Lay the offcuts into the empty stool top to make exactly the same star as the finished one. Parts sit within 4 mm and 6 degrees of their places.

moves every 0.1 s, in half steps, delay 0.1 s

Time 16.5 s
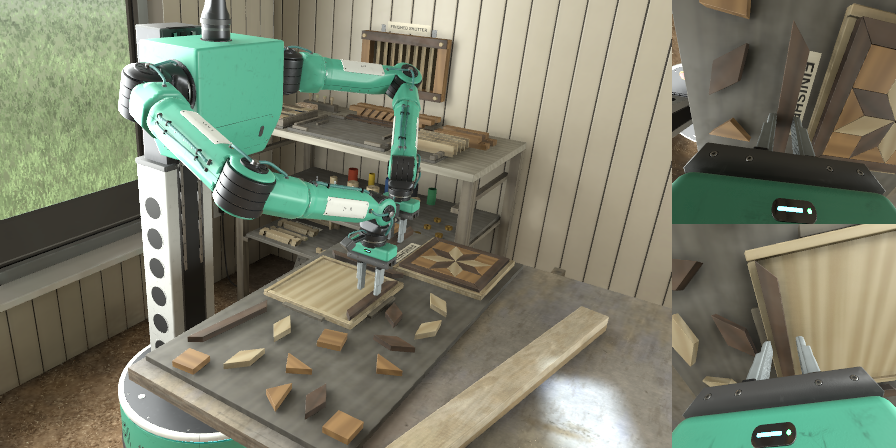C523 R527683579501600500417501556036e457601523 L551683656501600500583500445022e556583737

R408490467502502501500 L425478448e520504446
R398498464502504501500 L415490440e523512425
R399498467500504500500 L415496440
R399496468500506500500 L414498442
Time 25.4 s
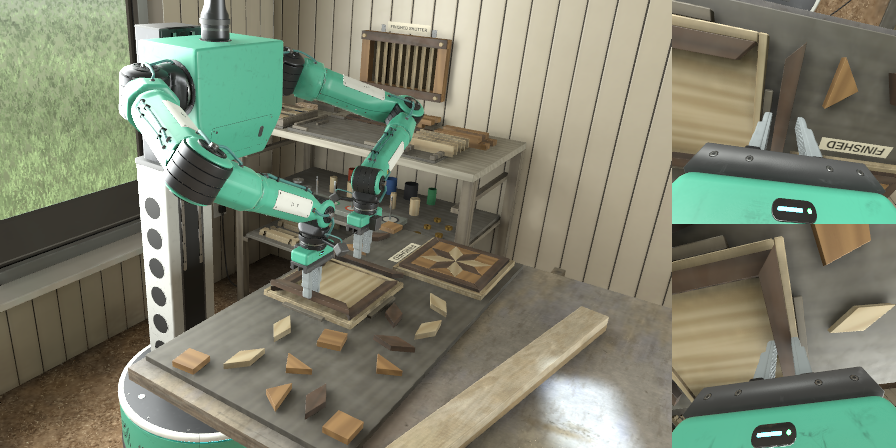C523 R495686573501600500444500417023e441589509 L528687634500600500556500583035e557606718

hold
R499502502
R499504502
R500508500
R498512499
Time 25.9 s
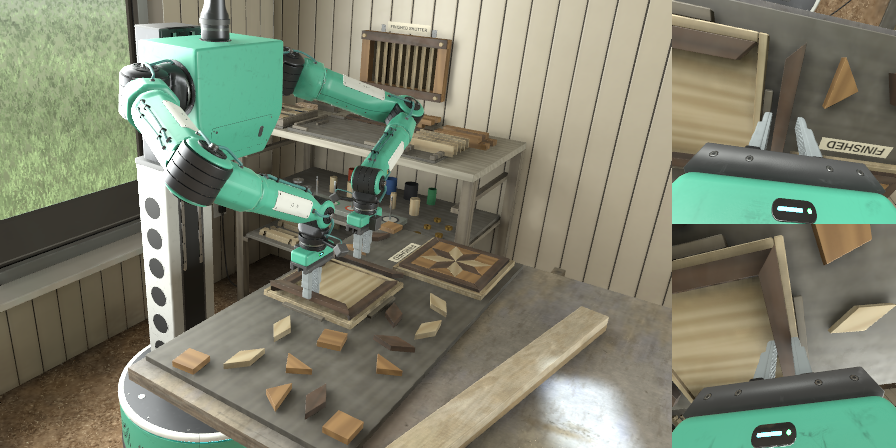C523 R495686573501600500444500417023e441590509 L528687634500600500556500583035e557606718

R497514501
R499512502 L498502499
R499508502 L498514499501500498500
R499506502 L498524499
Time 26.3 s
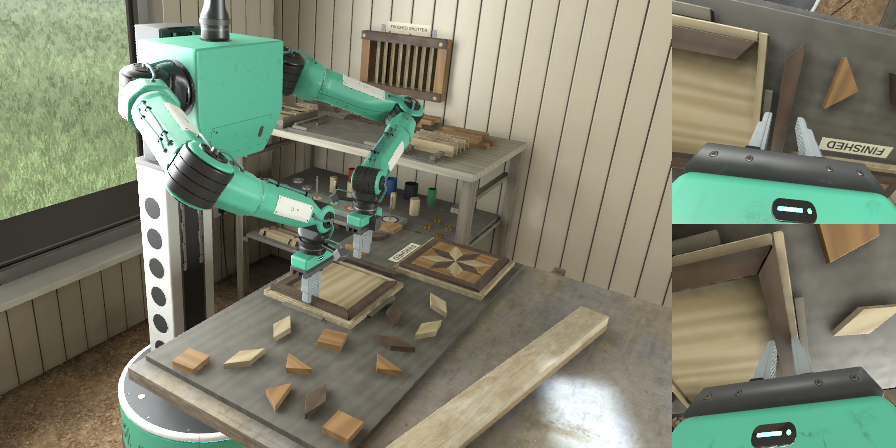C523 R495689573501600500444500417023e442592509 L528688634500600500556500583035e557607717

R498504499 L498526499
R496504499 L498520499498498499500
L497510501
L497502501
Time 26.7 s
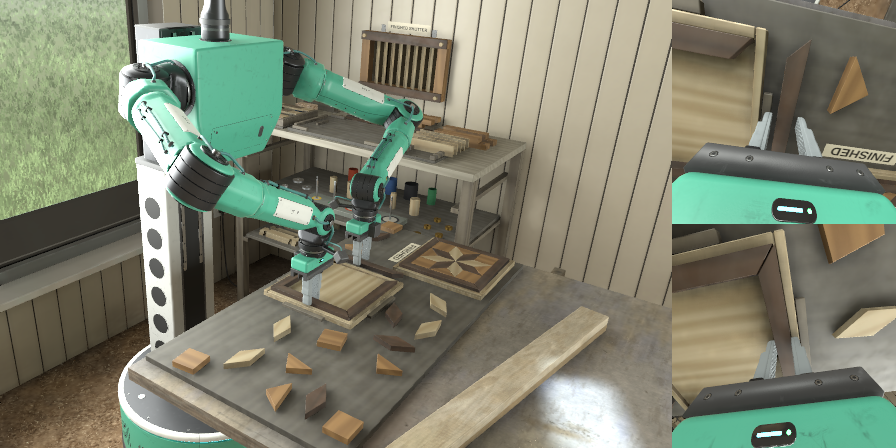C523 R495690573501600500444501417023e442592509 L528693633501600500556500583035e556609717

hold
R498498499500500500510 L498498499500500500483
R498498499500500500507
hold
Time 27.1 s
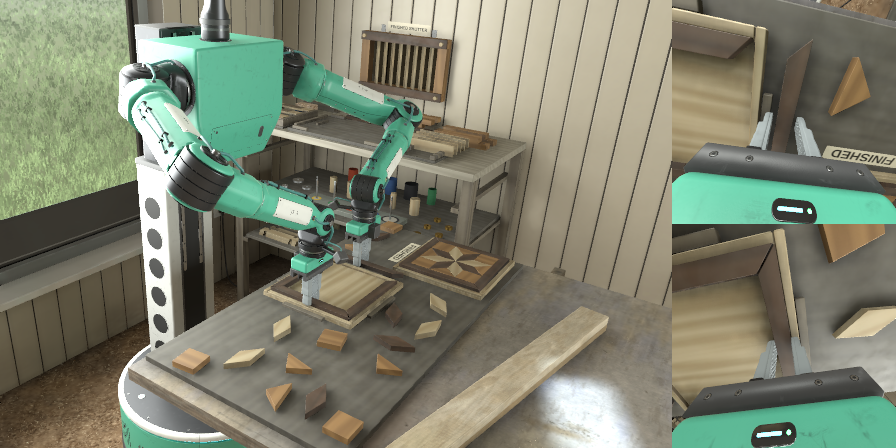C523 R495690573501600500444501417033e441592509 L528693633501600500556500583023e556609717

hold
L499498502500500500494
hold
hold
